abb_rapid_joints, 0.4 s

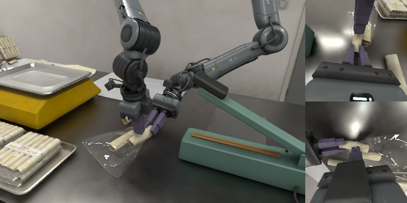R joints 73 -14 -130 31 -62 31 61, 517 -7 52, -21 2 -98, 97 -11 -21, 2. L joints 16 24 -78 87 34 -31 -144, 462 12 24, 79 -30 -53, -35 -94 0, 17. Torso joints 617. Base. Camera 1076 210 433, -86 -27 -43, -30 95 1
T_ROB_R: MoveAbsJ [73.3,-14.1,-130.4,30.8,-61.9,30.8,60.9], vmax, fine, tool0;
T_ROB_R: g_MoveTo 1.6;
T_ROB_L: MoveAbsJ [16.2,23.8,-77.8,87.3,34.0,-31.3,-144.1], vmax, fine, tool0;
T_ROB_L: g_MoveTo 17.5;
Set_torso [617.4];
Set_base [0.0,0.0,0.0];

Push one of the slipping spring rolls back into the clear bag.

T_ROB_R: MoveAbsJ [73.6,-15.0,-133.2,29.4,-61.6,34.8,61.1], vmax, fine, tool0;
T_ROB_R: g_MoveTo 0.0;
T_ROB_L: MoveAbsJ [15.3,21.8,-79.6,82.9,41.1,-23.7,-145.4], vmax, fine, tool0;
T_ROB_L: g_MoveTo 14.4;
